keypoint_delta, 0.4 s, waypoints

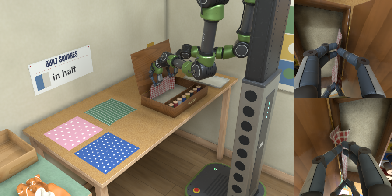R 141 827 1866, -19 97 16, 74 25 -63, 0, tips 0 -10 147, 12 4 147, -12 4 148. L 17 828 1748, -19 97 16, -74 -24 63, 0, tips 0 -5 141, 12 -21 145, -12 -20 145. Base. Camera 965, -2 48 88, 100 4 0

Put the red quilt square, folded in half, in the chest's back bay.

R499507501497498502497499502t500534478i500474484m500473483 L498506502498499501498500501t500481485i500519493m500518493 B500500500
